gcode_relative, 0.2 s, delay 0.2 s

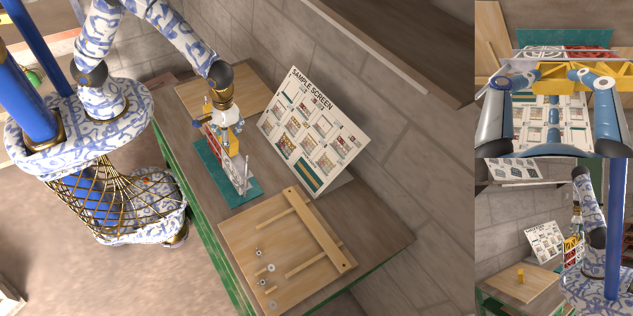R 375 -363 238, 6 -1 -100, 49 87 2, 45, tips 0 -32 146, 28 17 146, -23 14 148. Base. Camera 105 -931 992, 28 51 -81, 88 -47 0

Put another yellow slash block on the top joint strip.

G91 G1 X-0.3 Y1.1 Z-4.7 A0.0 B0.0 C0.0 S29.9
